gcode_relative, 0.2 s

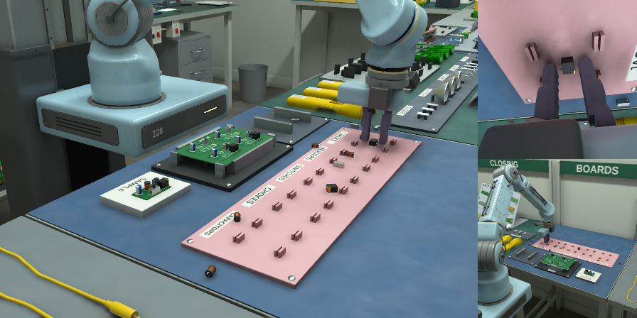R 595 67 18, 0 -1 -100, -100 -4 0, 20. Base. Camera 839 -766 319, -50 78 -38, 84 54 0

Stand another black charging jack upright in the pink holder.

G91 G1 X-1.4 Y1.3 Z5.8 A-4.2 B-0.5 C10.0 S19.9
